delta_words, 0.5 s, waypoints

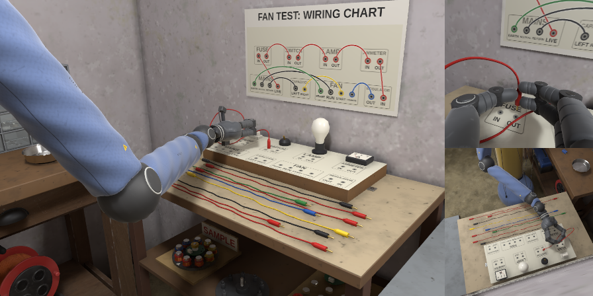R 68 384 1392, 55 10 83, 84 -8 -54, 1, tips 0 -14 159, 15 9 160, -15 12 161. Base. Camera 496, -1 32 95, 100 4 0

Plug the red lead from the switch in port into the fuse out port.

R right 8 down 18 away 3 tipaway 3 cw 3 tipleft 3 close 1t500513492i500491495m500487494 B500500500
